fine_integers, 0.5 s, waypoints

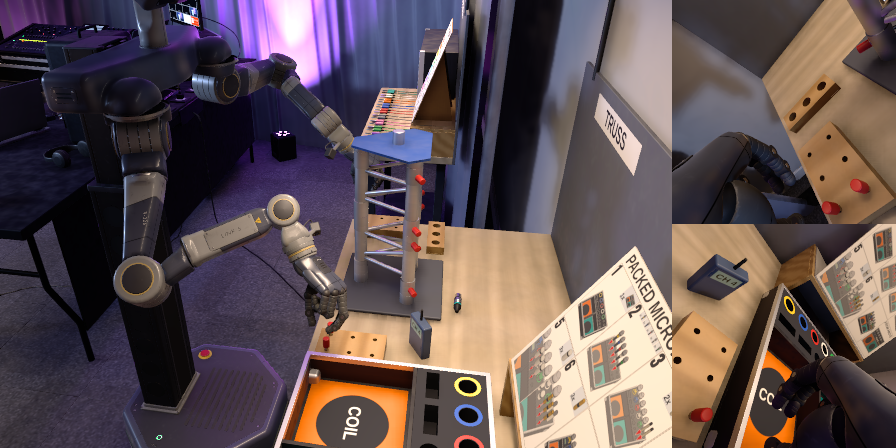R 479 -345 142, -10 -36 -93, 96 -27 0, 26, tips 14 26 124, 24 68 125, 6 68 125, -10 41 66, -21 39 59. L 485 303 143, 0 20 -98, -100 1 0, 27, tips 15 -26 125, 23 -67 125, 6 -68 125, -10 -40 66, -22 -39 60. Base. Camera 671 -1190 861, -16 86 -49, 98 18 -2
47876,-34474,14218,22912,17422,-4434,2640,1445,2629,12408,2413,6767,12523,581,6771,12484,-976,4068,6603,-2140,3851,5914,48514,30283,14250,-20988,21263,2175,2661,1473,-2597,12451,2338,-6748,12544,641,-6769,12492,-956,-4044,6585,-2165,-3878,5966,0,0,0

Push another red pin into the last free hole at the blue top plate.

47835,-30519,8010,22909,17415,-4424,2636,1456,2616,12411,2410,6757,12521,579,6776,12480,-982,4080,6529,-2082,3872,5848,48413,30475,7832,-20986,21259,2166,2679,1487,-2573,12449,2334,-6743,12545,643,-6773,12489,-957,-4037,6549,-2138,-3888,5905,25,3,0
